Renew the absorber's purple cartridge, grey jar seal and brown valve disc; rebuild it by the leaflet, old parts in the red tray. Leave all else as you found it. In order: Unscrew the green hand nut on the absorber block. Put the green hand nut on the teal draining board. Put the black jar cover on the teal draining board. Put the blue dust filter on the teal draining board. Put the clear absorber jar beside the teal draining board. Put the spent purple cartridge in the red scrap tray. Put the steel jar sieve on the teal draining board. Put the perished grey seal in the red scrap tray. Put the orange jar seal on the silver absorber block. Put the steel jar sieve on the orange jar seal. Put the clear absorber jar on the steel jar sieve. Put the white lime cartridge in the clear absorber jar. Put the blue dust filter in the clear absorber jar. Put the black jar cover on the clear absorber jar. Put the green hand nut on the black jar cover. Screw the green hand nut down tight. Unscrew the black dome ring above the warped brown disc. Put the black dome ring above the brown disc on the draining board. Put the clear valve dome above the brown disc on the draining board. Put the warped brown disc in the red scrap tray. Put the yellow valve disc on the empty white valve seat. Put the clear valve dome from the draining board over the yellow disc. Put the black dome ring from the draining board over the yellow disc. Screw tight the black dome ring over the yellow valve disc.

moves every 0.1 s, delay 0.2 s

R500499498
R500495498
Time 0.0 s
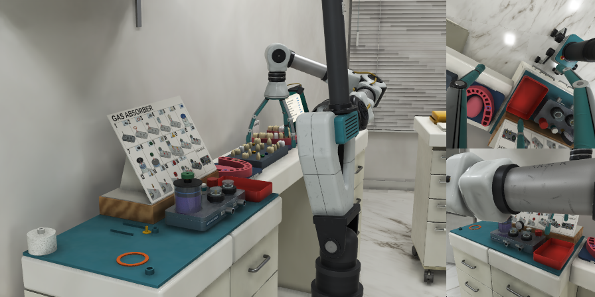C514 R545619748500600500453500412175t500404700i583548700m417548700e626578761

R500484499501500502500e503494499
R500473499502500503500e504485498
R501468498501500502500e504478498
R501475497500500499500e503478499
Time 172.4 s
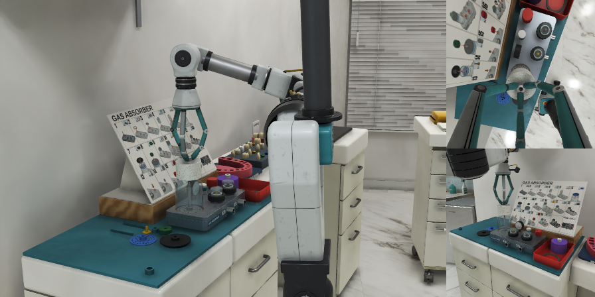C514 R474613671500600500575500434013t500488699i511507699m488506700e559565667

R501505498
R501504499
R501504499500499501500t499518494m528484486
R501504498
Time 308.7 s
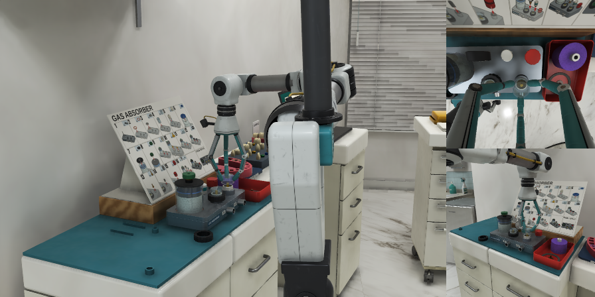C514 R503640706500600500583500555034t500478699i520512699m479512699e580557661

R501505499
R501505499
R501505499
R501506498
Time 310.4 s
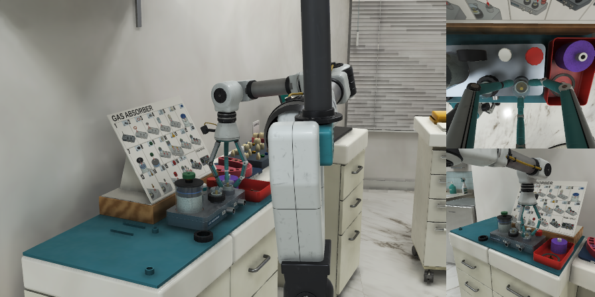C514 R503645706500600500583500555041t500475699i523514699m476514699e580558661

hold
hold
R500489499
R501479497500499500500e501503500
R507473490500495500500
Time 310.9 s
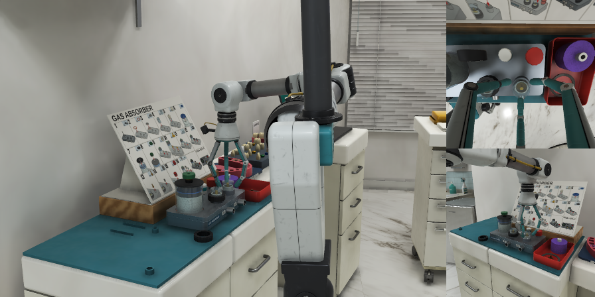C514 R503645706500600500583500555048t500470699i526515699m474515699e580558661

R512474479500489500500t500497500i503501500m497502500
R512480464500486500500t500492500i507504500m493504500
R508486451500484500500
R501495443500484500500
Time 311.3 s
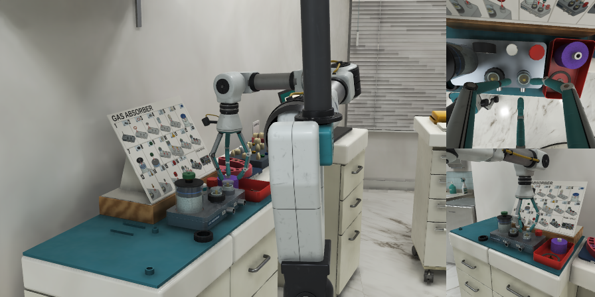C514 R505636702500600500579500562051t500468699i528516699m472516699e583557660

R496502440499484500500e514497492
R493507439499484500500e508502496
R492508439499484500500
R491508439499484500500
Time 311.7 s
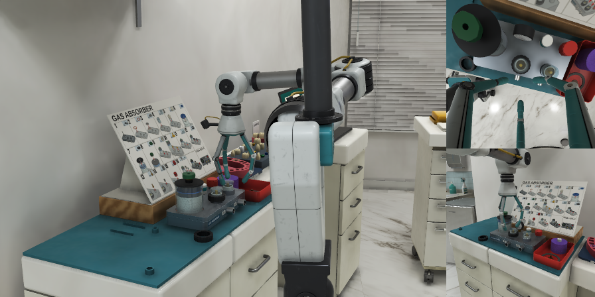C514 R506635682500600501565499576063t500462699i533519699m467519699e591553655

R490509439499485500500
R488512441499485500500
R485515443499484500500e484509510
R478520451499484500500
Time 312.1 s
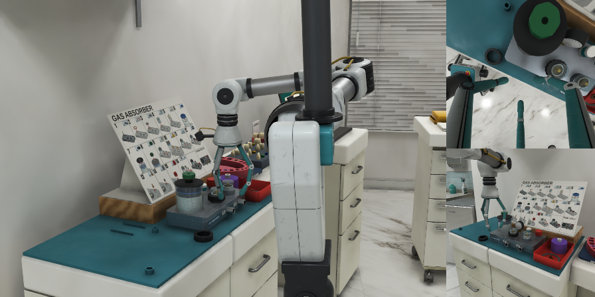C514 R503639660500600501549499587063t500462699i533519699m467519699e591553655

R472523460499484500500
R470523473499484500500
R471521483499484500500
R476516492500484500500
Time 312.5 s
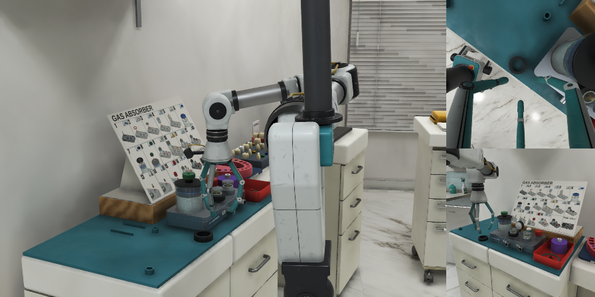C514 R495647644500600500530500595063t500462699i533519699m467519699e582558660

R481512496500485501500
R489506498500490501500
hold
hold
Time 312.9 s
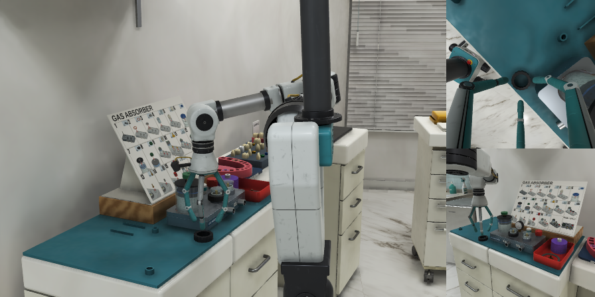C514 R486653641500600500511500599063t500462699i533519699m467519699e570563665

hold
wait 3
R500505498
R500512498
R500518498
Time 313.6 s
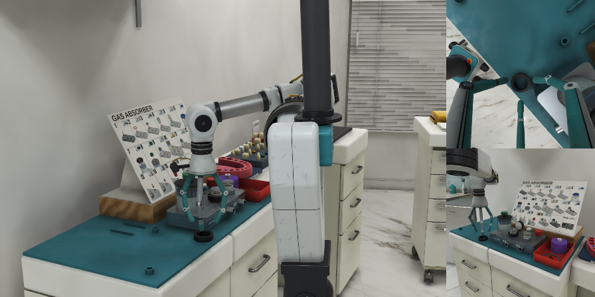C514 R485653641500600500509500600063t500462699i533519699m467519699e569563665

R500518499t500503500i498499500m502499500
R500515499t500505500i496498500m504498500
R501511499t500505500
R501506498t500505500i496497500m504498500
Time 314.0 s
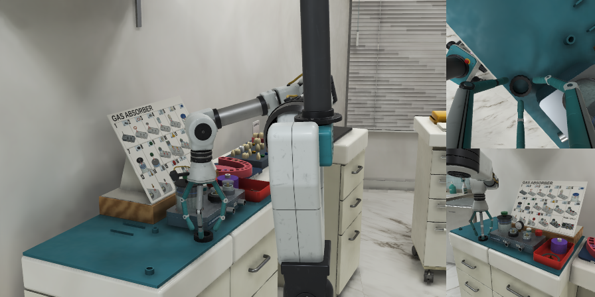C514 R485659641500600500509500600061t500463699i532519699m468519699e567564666

Rt500505500i496497500m504498500
Rt500501500i496497500m499500500
Rt500504499i494497499m505496499
Rt500513497i483491496m516490496
Rt500521494i474485491m527484492
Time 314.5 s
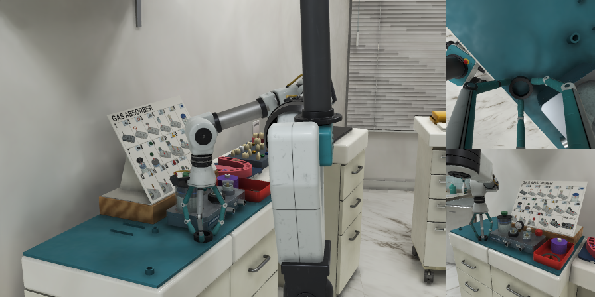C514 R485662640500600500509500600051t500469699i527516700m471516699e567565666

Rt500522494i472484490m529484491
R501496499
R501491499
R507485499500498500500
R519481497500494500500
R531477501500490500500e537484487
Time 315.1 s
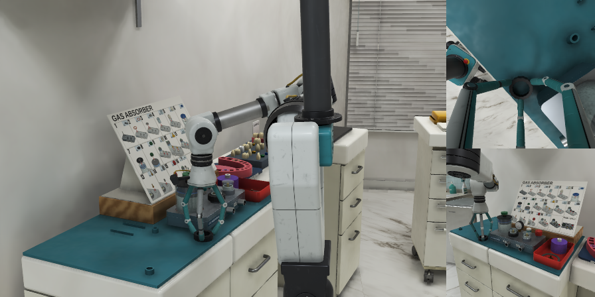C514 R485661640500600500509500600049t500471699i527516699m472516699e567564666

R538471511500489500500e548478480
R538468524500489500500e550477476
R533468536500488500500e544480476
R526470545500488500500e533487480
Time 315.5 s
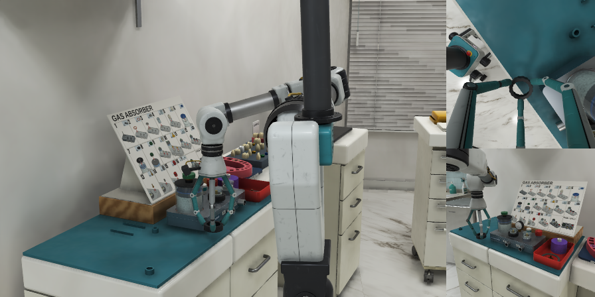C514 R494653642500600500499500600049t500471699i527516699m472516699e578559662

R521474551500488500500
R516478555500489500500
R512481558500489499500
R510484560501488499500
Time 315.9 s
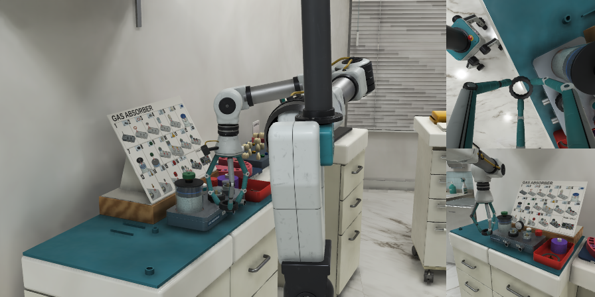C514 R504643657500600500484500599049t500471699i527516699m472516699e592553655

R508488560501488500500e495505504
R506491559501488500500e491508507
R503493558501489500500m529485490e484510511
R498496553501489500500
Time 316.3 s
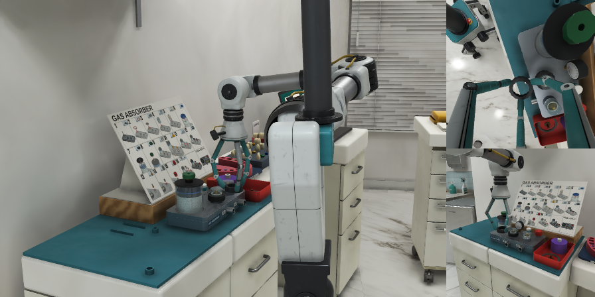C514 R508637679500600499470501595049t500471699i527516699m472516699e593553654

R492500545501488500500
R489502534501488500500
R487503523501488500500
R490503513501491500500
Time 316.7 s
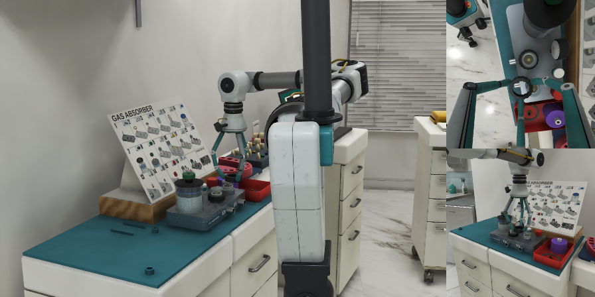C514 R507636699500600499457501590049t500471698i527516699m473517699e587556658

R495501505
R499499501
hold
R500498498501500500500
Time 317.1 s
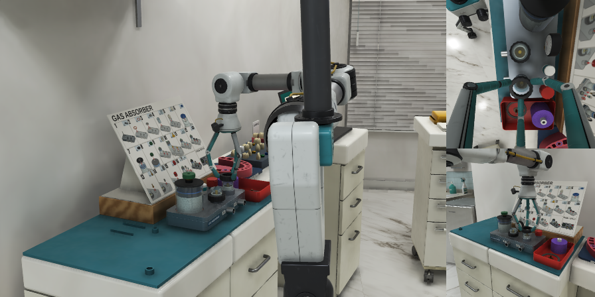C514 R503638706500600499447501585049t500471699i527516699m473517699e581558661

hold
hold
R501499499
Rt500520495i471485490
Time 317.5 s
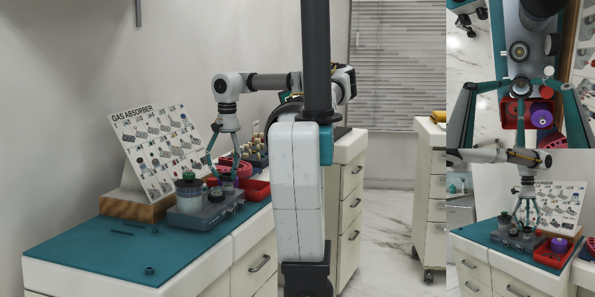C514 R503638706500600500446500584049t500471699i527516699m473517699e581558661

hold
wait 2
R501500498
R501503498
R501505498
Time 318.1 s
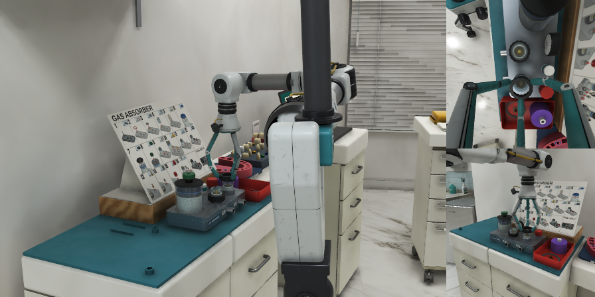C514 R503638706500600500446500584049t500471699i527516699m473516699e581558661

R501505499
R501505499
R501505499
R501505498
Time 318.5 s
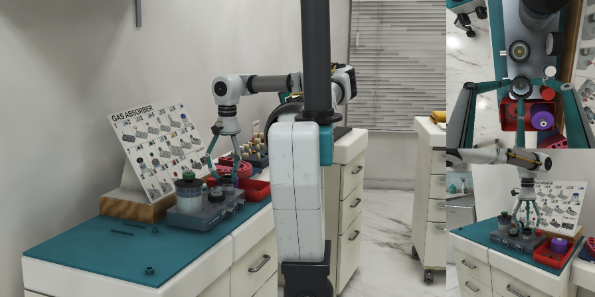C514 R503640706500600500446500584049t500471699i527516699m473516699e581558661

R501506498
R501506498
R501505499
R501505499
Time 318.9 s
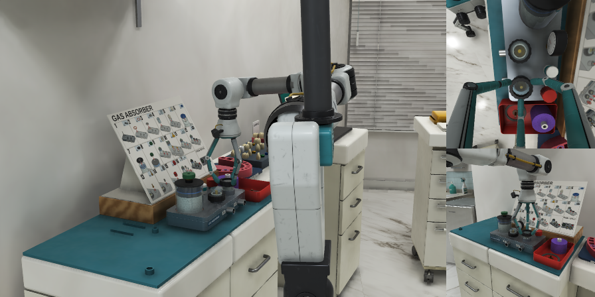C514 R503642706500600500446500584049t500471699i527516699m473516699e581558661

R500505499
R500505498
R501505498
R501505498
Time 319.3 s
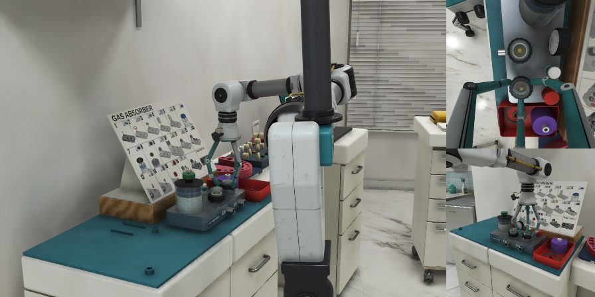C514 R503645706500600500446500584049t500471699i527516699m473516699e580558661

R501505499
R501505499
hold
R501498499
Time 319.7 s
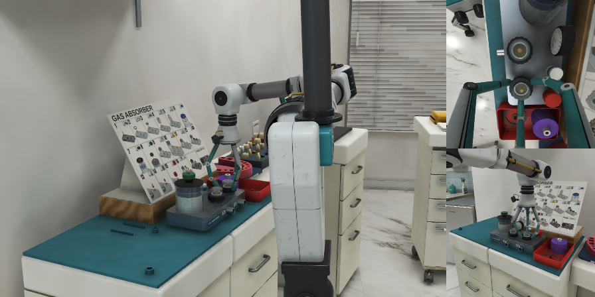C514 R503647706500600500446500584049t500471699i527516699m472516699e580558661

hold
hold
hold
Rt500519495m529486490
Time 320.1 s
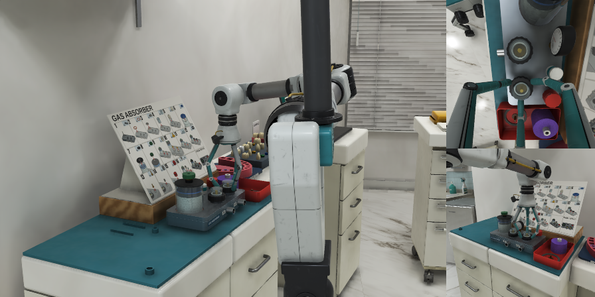C514 R503647706500600500446500584049t500471699i527516699m473516699e580558661

hold
R501499498500511501500
R500499498500533501500
R500499499500552500500
R500499499500561500500
R500499499500563500500e496502502
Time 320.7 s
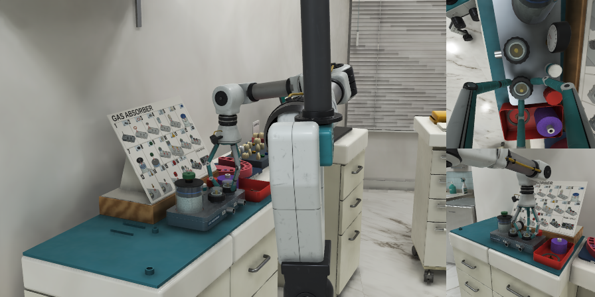C514 R503647706500600500460500592049t500471699i528516699m474517698e580558661

R500499499500564501500
R500499499500564501500i469487489m527485491
R500499499500564500500
R501499499500564500500e498501501
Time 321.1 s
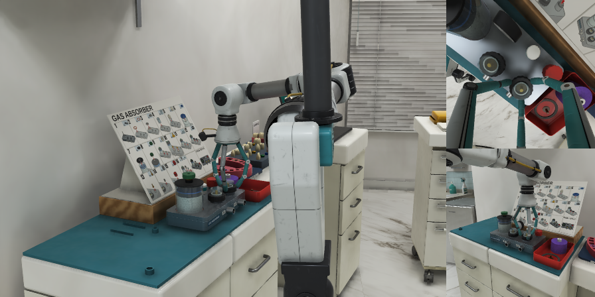C514 R503647706500600500535500594049t500471699i528515699m474517698e580557661

R501499499500565500500
R501499499501565500500
R501499499501564500500
R501499499500564500500e498501501
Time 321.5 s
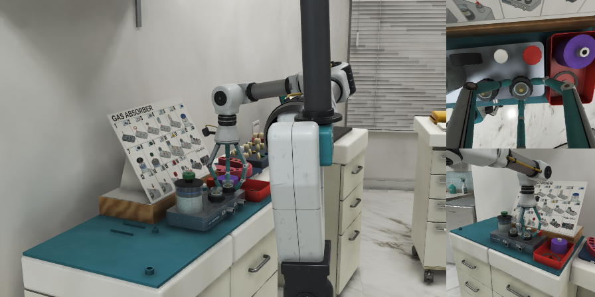C514 R503647706500600500592500540049t500471699i528516699m474517698e579557661

R502499499500564500500
R502499498500564500500
R501499498500564500500
R501499498500565500500e498502501
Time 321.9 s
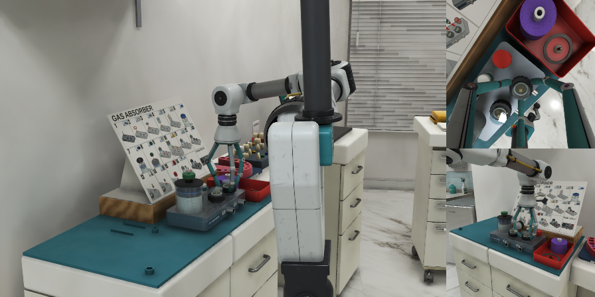C514 R503647707500600500592500462049t500471699i527516699m473516698e579556661

R501499498500565499500
R501499498500564499500
R501499497500564499500
R501499497500564500500
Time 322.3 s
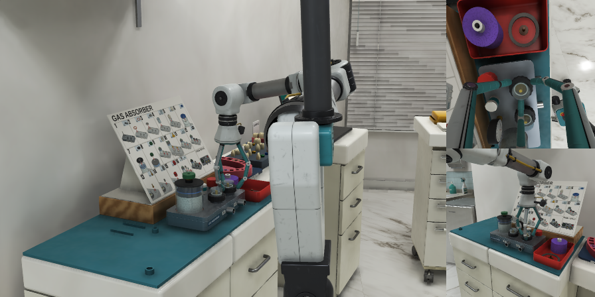C514 R503647707500600500536500407049t500471699i527516699m473516698e579555661

R501499497500564500500e496501502
R500499497500564500500
R500499497500564500500
R500499498500564500500
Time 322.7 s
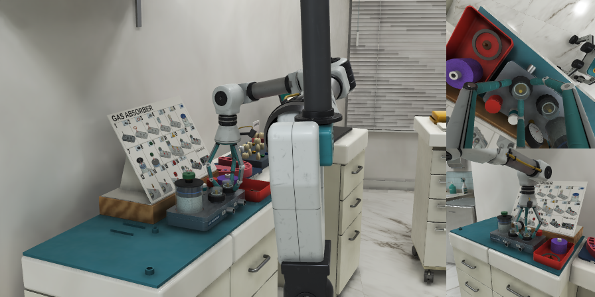C514 R503647707500600500459500409048t500471699i527516699m473516698e579554661

R500499498500564500500e496501502
R500499498500564500500t500510498i484493496m514492497
R500499498500565500500t500499500i499500500m500500501
R500499498500553500500i501501500m499501500
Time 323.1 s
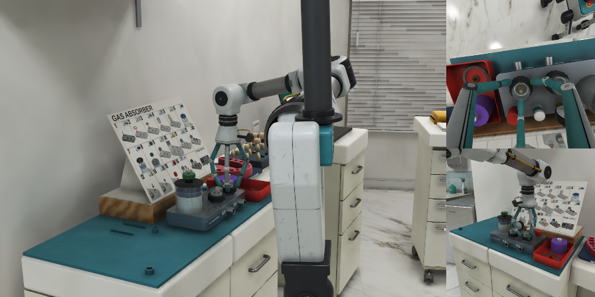C514 R503647706500600500406500466048t500471699i527516699m473516698e579553661

R500499499500531500500t500499500i501501500m499501500
Rt500499500i501501500
R500499499500503500500t500498500i502501500m499501500
Rt500497500i502502500m498501500
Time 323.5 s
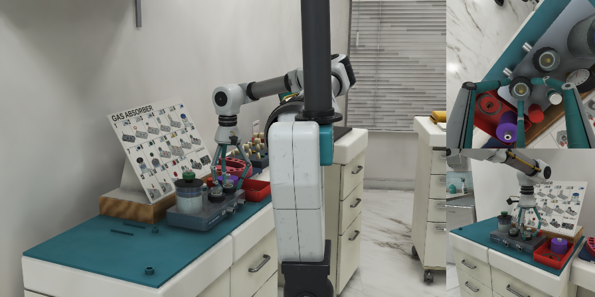C514 R503647706500600500405500530053t500468699i529517699m471517699e578551661

Ri501501500
R501498499i501501500m499500500
R501498499500488500500t500499500
R501499499500466500500i501500500e499508502
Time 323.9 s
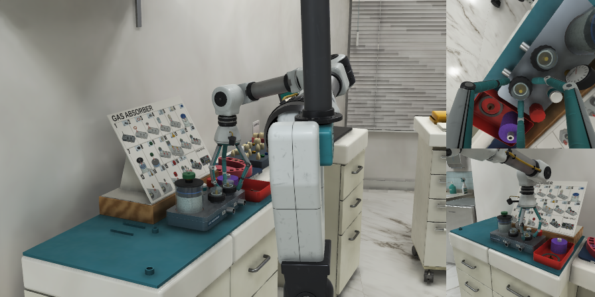C514 R503648706500600500406500533058t500465699i531518699m469518699e578552661

R500499498500447500500t500499500
R500499498500437500500m499500500
R500499498500435500500
R500499498500434500500e498507502
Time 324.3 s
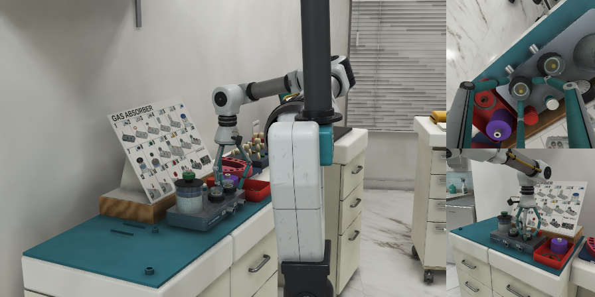C514 R503648706500600500400500499059t500464699i531518699m469518699e578553661

R500499499500434500500t500499501
R501498499500434500500
R501498499500434500500
R501498498500435500500
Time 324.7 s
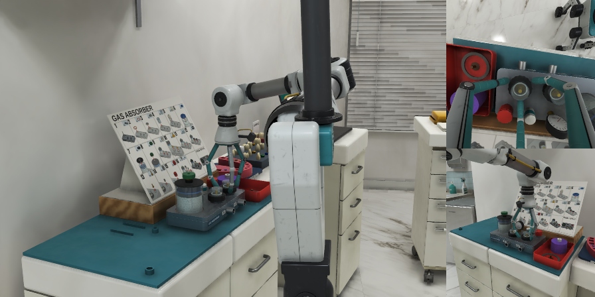C514 R503648706500600500432500426060t500464699i531518699m468518699e579554661

R500499498500435500500e498507502
R500499498500434500500
R500498499500434500500
R501498499500434500500
